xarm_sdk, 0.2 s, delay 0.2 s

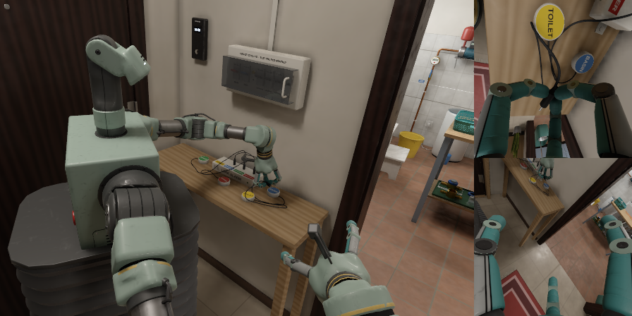R 373 -384 1134, 50 73 -46, 85 -52 8, 142, tips 0 -82 147, 71 41 147, -71 41 147. L 604 218 909, 25 9 -97, 28 95 16, 7, tips 0 11 130, 12 -8 132, -10 -1 130. Base. Camera -2 -707 1569, 40 80 -45, 91 -41 7
right.set_servo_cartesian([373.4, -384.0, 1134.0, 170.4, -62.0, 66.8])
right.set_gripper_position(850)
right.move_thumb(0.0, -81.8, 146.7)
right.move_index(70.7, 40.8, 146.7)
right.move_middle(-70.7, 40.8, 146.7)
left.set_servo_cartesian([604.4, 218.1, 909.4, 170.8, 12.1, 161.5])
left.set_gripper_position(44)
left.move_thumb(0.0, 10.6, 129.7)
left.move_index(12.4, -7.9, 131.5)
left.move_middle(-9.8, -1.0, 129.8)
base.move(0.0, 0.0, 0.0)

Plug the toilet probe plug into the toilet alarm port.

right.set_servo_cartesian([373.2, -383.6, 1134.3, 170.4, -61.9, 66.8])
left.set_servo_cartesian([616.7, 333.5, 936.7, 154.1, 15.8, 138.5])
left.set_gripper_position(1)
left.move_thumb(0.0, 7.1, 127.0)
left.move_index(1.1, -0.8, 123.1)
left.move_middle(-0.4, -0.3, 124.3)
